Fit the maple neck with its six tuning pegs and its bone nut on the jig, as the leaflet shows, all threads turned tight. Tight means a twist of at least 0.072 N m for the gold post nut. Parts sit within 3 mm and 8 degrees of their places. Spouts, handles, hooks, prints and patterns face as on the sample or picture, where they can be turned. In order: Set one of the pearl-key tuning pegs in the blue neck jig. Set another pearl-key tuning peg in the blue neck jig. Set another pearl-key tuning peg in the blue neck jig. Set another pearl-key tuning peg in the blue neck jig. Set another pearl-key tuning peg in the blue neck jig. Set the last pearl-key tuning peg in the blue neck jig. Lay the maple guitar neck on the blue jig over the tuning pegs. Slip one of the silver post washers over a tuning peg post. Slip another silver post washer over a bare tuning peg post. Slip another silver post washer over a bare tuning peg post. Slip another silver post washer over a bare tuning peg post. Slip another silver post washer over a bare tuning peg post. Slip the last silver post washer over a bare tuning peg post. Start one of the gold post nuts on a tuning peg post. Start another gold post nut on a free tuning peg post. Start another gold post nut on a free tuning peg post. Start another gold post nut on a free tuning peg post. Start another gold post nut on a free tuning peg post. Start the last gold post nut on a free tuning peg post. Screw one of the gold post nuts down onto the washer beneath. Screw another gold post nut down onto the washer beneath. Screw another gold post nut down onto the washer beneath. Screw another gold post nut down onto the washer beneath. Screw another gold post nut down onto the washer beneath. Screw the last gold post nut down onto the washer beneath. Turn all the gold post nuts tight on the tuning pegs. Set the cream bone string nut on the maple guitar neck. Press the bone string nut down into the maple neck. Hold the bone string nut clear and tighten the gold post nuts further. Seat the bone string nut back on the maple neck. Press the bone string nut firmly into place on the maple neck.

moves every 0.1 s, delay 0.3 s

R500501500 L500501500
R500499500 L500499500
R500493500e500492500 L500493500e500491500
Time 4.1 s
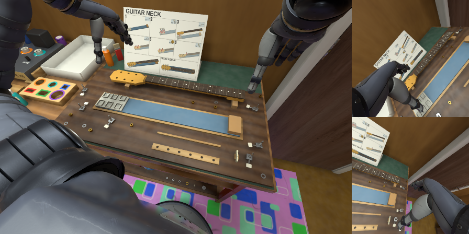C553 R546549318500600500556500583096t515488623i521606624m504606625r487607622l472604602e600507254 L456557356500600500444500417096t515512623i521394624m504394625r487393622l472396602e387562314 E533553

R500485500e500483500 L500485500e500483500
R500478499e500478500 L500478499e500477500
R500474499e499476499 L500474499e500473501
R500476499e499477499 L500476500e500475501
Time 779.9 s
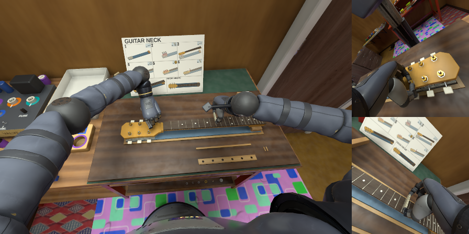C553 R544628347499600500493500600024t515519624i515572626m506544563r490543556l478542551e620573288 L470644348501600498466502594004t521467607i518441609m506455562r490457556l478458551e433574307 E491554

L501495488500475500500t498501500i500497499m500502507r500502506l500501503e457500489
L501499482500464500500t497499500m500502507r500500505l501502505e445504481
L501501478500457500500m500500506r500500503e439505473
L501502479500460499500m500500505r500500502l500500502e447505472
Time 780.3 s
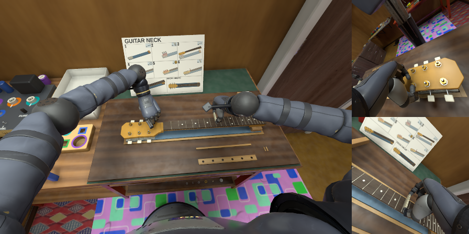C553 R544629346499600500493500600024t515519624i515572626m506544563r490543556l478542551e619573288 L471640345501600498448502586011t520472607i517436608m506456567r490459559l478460553e421574305 E491554

L501504484500469498500r500500502l500500502e462504476
L502509491500482499500r500500502
L501513497t499496500i500505500r500501503l501501503
L501511500t500495500
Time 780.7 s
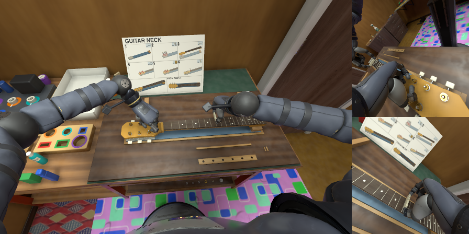C553 R544628347500600500493500600024t515519624i515572626m506544563r490543556l478542551e620573288 L471641337502600499410502543009t518471607i518436608m506457574r490459563l478460557e400576295 E491554

Li501506500
L500502500t500502500i501506500
Li501506500
Lt500499498i500504497
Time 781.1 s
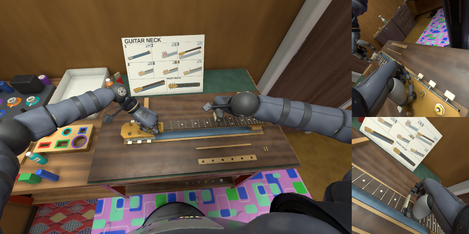C553 R544629346499600500494500600024t515519624i515572626m506544563r490543556l478542551e620573288 L471644336502600499409502541003t518467607i518440608m506457574r490460566l479461559e399577294 E491554

Lt501488494i502511492m500500498r500500498l500499498
Lt503479489i504517487m500500497r500500497l501500497
Lt503478487i505519485m500500497r500500497l501500497
Lt503477486i505522484m500500497r500500497l501500497
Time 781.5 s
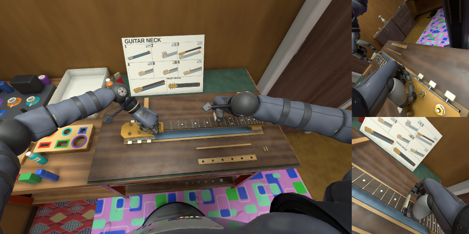C553 R544629347499600500493500600024t515519624i515572626m506544563r490543556l478542551e620573288 L471645336502600499409502541002t518467606i518443608m506457573r490460565l479461558e399577294 E491554

L499501500500501500500m500500497r500500497
L500501500500504500500t502481489i504519487m500500497r500500497l500500498
L500502499500509500500t502482489m500500497r500500497l500500498
L499502499500514500500t503480488i505521485m500500497l500499498
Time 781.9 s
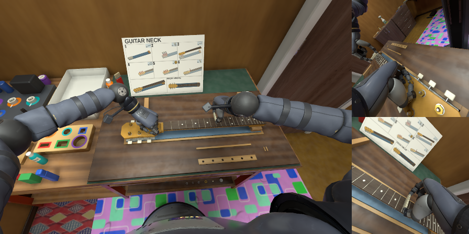C553 R544629347499600500493500600024t515519624i515572626m506544563r490543556l478542551e620573288 L471644336502600499409503542001t518466606i518443609m506457569r490460561l479461555e399577294 E491554

L499502498500518500500t502478486i505523483m500500497r500499497l500499498
L499502498500520501500m500500497
L498502498500521501500m500499498l500499499
L498502497500521501500i506523482r499499499l500499499
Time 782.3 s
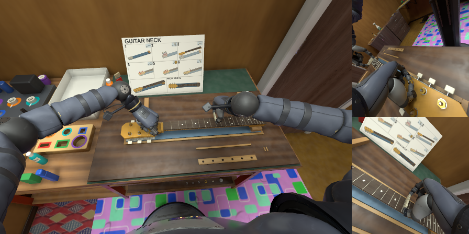C553 R544629346499600500494500600024t515519624i515572626m506544563r490543556l478542551e619573288 L471644336503600499420503560002t520466606i518443609m506457565r490459558l479460552e403578296 E491554

L498502497500520500500e516495510
L498502498500517500500
L497502498500512501500i506523481m500499499r500498499l500499500
L497502498500507501500
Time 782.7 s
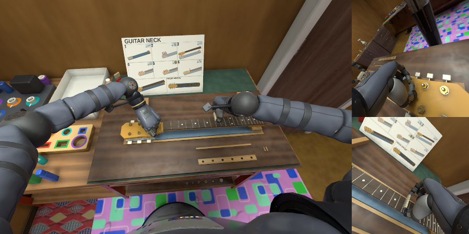C553 R544629346499600500493500600024t515519624i515572626m506544563r490543556l478542551e619573288 L471644336502600498441503580002t521466607i518442609m506456563r490458557l478459551e411577300 E491554

hold
hold
Rt500514498i501485497 L498502499500497500500t499482490i504519487
Rt500515497i501484496 L498502500500494500500t499494497i501507496
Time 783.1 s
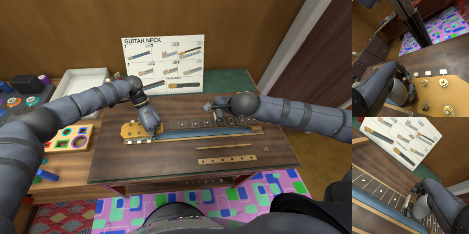C553 R544629346499600500493500600024t515519624i515572626m506544563r490543556l478542551e619573288 L471644336502600498447502585003t521466607i518442609m506455563r490457556l478458551e413576302 E491554

Rt501516497i502484496 L499502500500493500500t500501500i500499500
R499501500 L499501500500494500500t501502500i500498500
R495502500 L499501501500496500500t501504501i500496500
R488502499 L500500500t500505500i499496500
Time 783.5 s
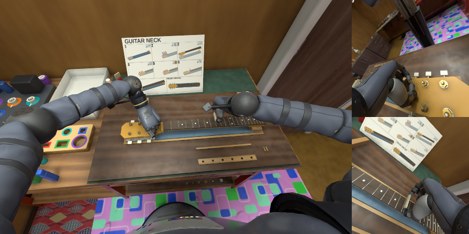C553 R544629347499600500493500600024t515519624i514571625m506544563r490543556l478542551e620573288 L472644336502600498442503581003t521467607i518442609m506455563r490457556l478458551e412577301 E491554

R477503498 L500496500t498503500i499494499m500501505r500502503l501502503
R466505497e476515522 L499490500t497500499i499496498m500502507r500504505l500501503
R455506497e466519528 L496484499500497500500i500498499m500502507r500501505l501502505
R447506496e457522530 L492480497500492500500t498503500i500497500m500500506r500500503l500501503
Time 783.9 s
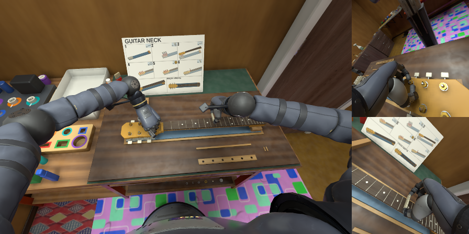C553 R539629346499600500493500600024t515519624i515571625m506544563r490543556l478542551e616576292 L471644336502600498439503579011t521471607i517437609m506455564r490457557l478459552e411576301 E491554

R443506495e451523528 L484476495500484500500t498511501i499489500m500500505r500500502
R442506495e448521525 L477473492500477500500t496514505i498483505r500500502l500500502
R443507495e447518521 L469473489500470500500t497513505i498487505r500500502
R445507495e447515517 L463475487500464500500t498508504r500500502
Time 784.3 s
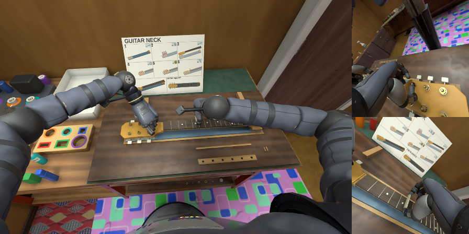C553 R517631345499600500493500600024t515519624i515571625m506544563r490543556l478542551e599585304 L468635335502600499430502571016t518475607i517431608m506457573r490459562l478460556e402572298 E491554

R452506495e453511512 L460480486500461501500t499504502r500500502l501500502
R461505496e461508508 L460488486500460501500r500500502
R474503498e473504505 L461495486500460500500t501501500
R484502499 L461499486500460500500t501500500
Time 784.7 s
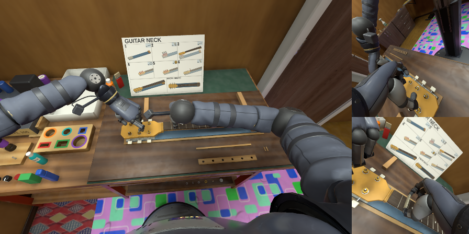C553 R494634343500600500493500600024t515519624i515571625m506544563r490543556l478542551e577591312 L453624330501600500404501528036t515488612i515418613m506457574r490459564l478460558e380566281 E491554

L460501486500460501500
R499501499 L460502486499460501500
L462501486499461500500
L465501487500463500500
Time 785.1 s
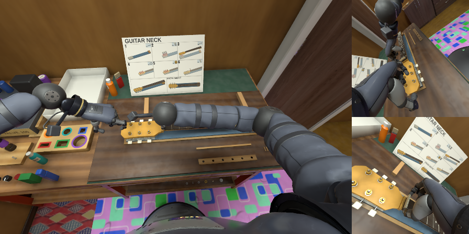C553 R486634343500600500493500600024t515519624i515571625m506544563r490543556l478542551e569593313 L436622325500600501405500469036t515488612i515418613m506457574r490459566l479461559e365560257 E491554

L470501490500469500500
L476501492499476500500
L484501495499484500500
L491501497500490500500
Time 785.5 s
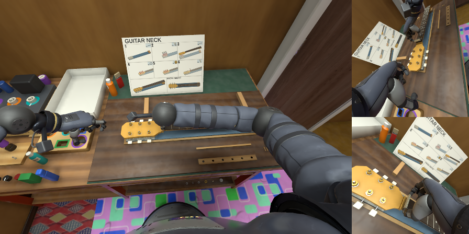C553 R486634343500600500493500600024t515519624i515571625m506544563r490543556l478542551e569593313 L420622320500600501434500425036t515488612i515418613m506457574r490459566l479460559e360556238 E491554

L496501499500495501500
R500501500
hold
hold
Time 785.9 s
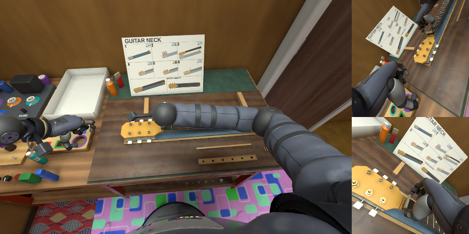C553 R486634343500600500493500600024t515519624i515571625m506544563r490543556l478542551e569593313 L415622318500600500448500415036t515488612i515418613m506457574r490459566l479460559e360554233 E491554

R499504499
R498507499
R499508499
R500506500
R501504500
